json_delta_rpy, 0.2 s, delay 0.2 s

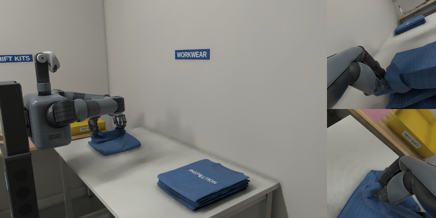R 378 253 890, 1 -26 -97, 1 97 -26, 3, tips 16 34 124, 24 54 124, 6 52 125, -13 49 122. L 578 263 892, 0 -44 -90, -44 81 -39, 1, tips 16 -34 124, 24 -52 125, 6 -52 125, -13 -49 122. Base. Camera -221 -1450 1405, 55 81 -20, 82 -57 -3

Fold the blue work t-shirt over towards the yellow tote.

{"right": {"position": {"x": -0.2, "y": 12.0, "z": -10.8}, "rotation": {"roll": -1.9, "pitch": -0.2, "yaw": 0.0}, "grip": 0.00}, "left": {"position": {"x": -0.4, "y": 12.3, "z": -10.7}, "rotation": {"roll": -2.7, "pitch": 0.1, "yaw": 0.0}, "grip": 0.00}}
